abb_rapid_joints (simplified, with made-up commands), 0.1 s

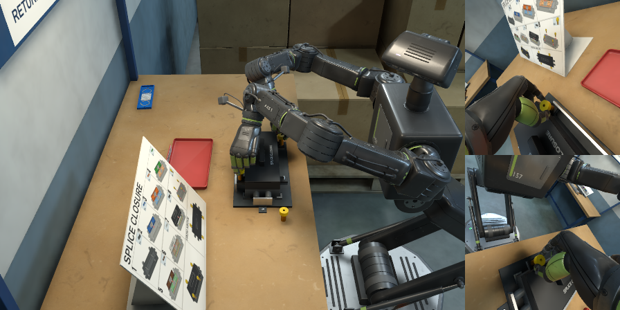R joints 95 36 -78 93 130 -91 -66, 393 -90 93, 0 1 -100, -64 77 1, 10, tips 16 30 124, 15 64 125, 7 45 63, -10 43 56, -22 42 51. L joints 117 7 -110 77 92 -107 131, 525 81 93, 0 0 -100, -35 -94 -1, 10, tips 13 -29 124, 15 -63 125, 6 -45 62, -10 -43 56, -22 -41 51. Torso joints 242. Base. Camera 490 1133 996, 4 -78 -63, -100 -3 -2
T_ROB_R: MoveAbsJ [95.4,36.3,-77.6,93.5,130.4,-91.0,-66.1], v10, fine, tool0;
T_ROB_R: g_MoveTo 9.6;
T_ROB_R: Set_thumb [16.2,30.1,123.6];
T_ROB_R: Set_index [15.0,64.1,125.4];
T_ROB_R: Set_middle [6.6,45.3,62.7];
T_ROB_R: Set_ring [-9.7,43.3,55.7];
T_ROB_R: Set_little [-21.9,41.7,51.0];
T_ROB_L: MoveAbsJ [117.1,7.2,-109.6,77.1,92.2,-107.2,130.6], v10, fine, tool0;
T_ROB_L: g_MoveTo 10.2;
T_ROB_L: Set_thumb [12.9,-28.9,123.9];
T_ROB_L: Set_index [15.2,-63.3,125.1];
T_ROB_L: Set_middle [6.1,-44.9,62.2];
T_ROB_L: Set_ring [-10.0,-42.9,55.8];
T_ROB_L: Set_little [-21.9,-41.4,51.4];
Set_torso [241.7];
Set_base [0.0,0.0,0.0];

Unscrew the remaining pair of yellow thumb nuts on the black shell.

T_ROB_R: MoveAbsJ [95.7,31.0,-78.4,87.7,132.5,-100.2,-78.6], v300, fine, tool0;
T_ROB_R: g_MoveTo 0.0;
T_ROB_R: Set_thumb [15.0,42.0,120.0];
T_ROB_R: Set_index [17.1,49.4,121.2];
T_ROB_R: Set_middle [6.6,45.3,62.6];
T_ROB_R: Set_ring [-9.8,43.6,55.5];
T_ROB_R: Set_little [-21.4,41.4,51.3];
T_ROB_L: MoveAbsJ [117.6,1.9,-114.2,67.3,100.7,-110.7,138.9], v400, fine, tool0;
T_ROB_L: g_MoveTo 0.0;
T_ROB_L: Set_thumb [18.1,-43.6,120.0];
T_ROB_L: Set_index [17.1,-49.8,120.8];
T_ROB_L: Set_middle [6.0,-45.0,62.2];
T_ROB_L: Set_ring [-10.2,-43.2,55.6];
T_ROB_L: Set_little [-21.3,-40.8,52.1];
Set_base [0.1,-0.2,0.0];
